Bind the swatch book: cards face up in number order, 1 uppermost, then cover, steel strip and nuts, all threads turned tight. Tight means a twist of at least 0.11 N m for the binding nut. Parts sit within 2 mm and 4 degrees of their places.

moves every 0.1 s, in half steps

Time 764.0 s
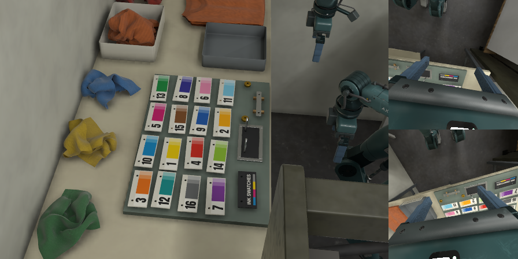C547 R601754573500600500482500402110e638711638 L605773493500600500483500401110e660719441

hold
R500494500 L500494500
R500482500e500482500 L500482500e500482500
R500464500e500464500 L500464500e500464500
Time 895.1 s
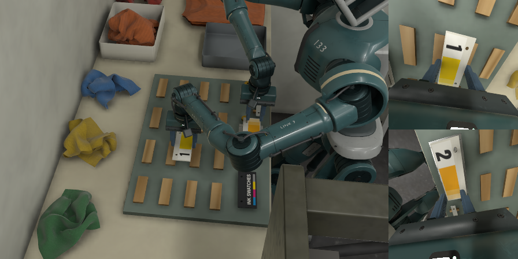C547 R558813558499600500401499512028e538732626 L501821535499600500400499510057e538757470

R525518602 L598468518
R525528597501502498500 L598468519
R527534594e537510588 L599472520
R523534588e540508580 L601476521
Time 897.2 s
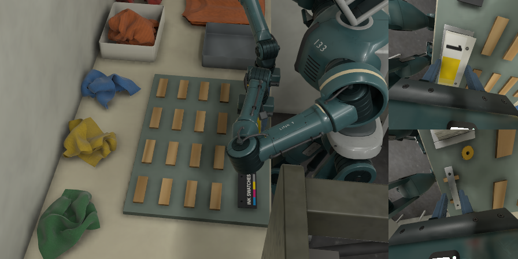C547 R566823590499600500401499512028e551734656 L555816546500600500400500509057e539763473

L500514500
L500512500
L502506501
L503502499
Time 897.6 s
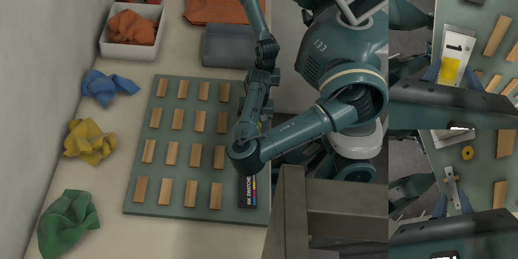C547 R566823590499600500401499512028e551734656 L555817546500600500400500509057e540764473

L500502500
L497502501
hold
L501500498
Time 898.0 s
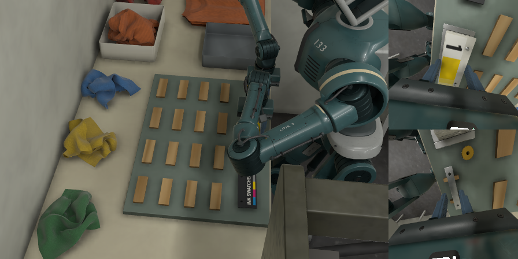C547 R566823590499600500401499512028e551734656 L555818546500600500400500509057e540764473

hold
L502502501
L499504502
L498504499
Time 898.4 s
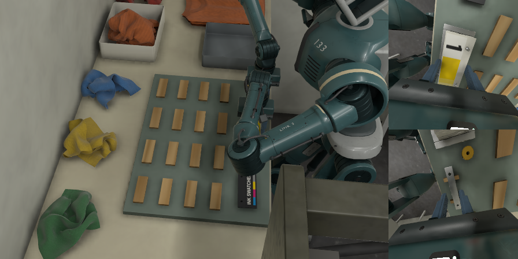C547 R566823590499600500401499512028e551734656 L555818546499600500400499509057e540764473

hold
hold
L502502501
hold
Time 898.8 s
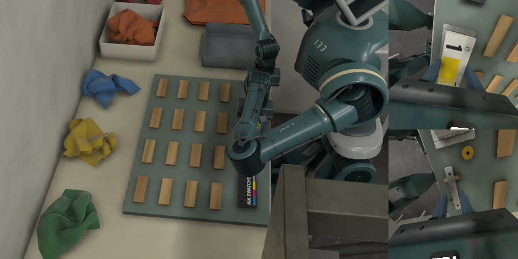C547 R566823590499600500401499512028e551734656 L555819546500600500400500509057e540764473

L500500500
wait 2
L500502500
L500506500
L500508500
